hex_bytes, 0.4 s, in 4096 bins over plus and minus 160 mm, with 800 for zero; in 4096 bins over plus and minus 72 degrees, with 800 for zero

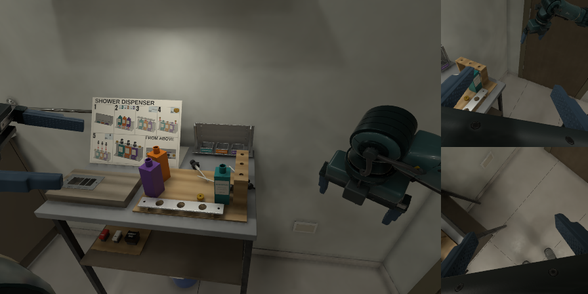R 278 321 313, 28 91 30, 72 1 -70, 110. L -219 152 249, 90 32 30, 26 18 -95, 110. Base. Head 22 31. Camera 557, 0 51 86, 100 0 0

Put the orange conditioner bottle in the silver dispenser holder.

8008008008008008000008008008008008008000008CA879847800800
